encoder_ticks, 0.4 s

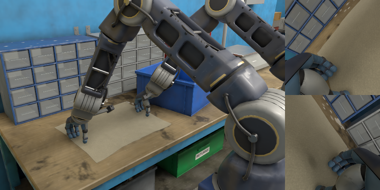R joints 8 52 23 104 55 -24 -62, 780 -54 912, 2 -5 -100, 100 2 2, 42, tips 12 12 104, 18 67 105, 3 67 105, -10 67 102. L joints 10 49 -7 105 131 18 -137, 764 252 915, 2 -4 -100, -100 -6 -2, 42, tips 13 -12 104, 18 -67 105, 3 -66 105, -10 -67 102. Torso joints 621. Camera 27 586 1393, 71 -60 -38, -65 -76 0
2137,2640,2307,3229,2677,1777,1345,42,12,12,104,18,67,105,3,67,105,-10,67,102,2166,2605,1964,3244,3535,2252,490,42,13,-12,104,18,-67,105,3,-66,105,-10,-67,102,621

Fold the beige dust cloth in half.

2139,2645,2310,3229,2666,1772,1352,24,13,28,102,18,59,104,3,63,104,-10,61,102,2159,2616,1953,3242,3544,2262,486,27,13,-25,103,18,-59,105,3,-63,105,-10,-61,102,620
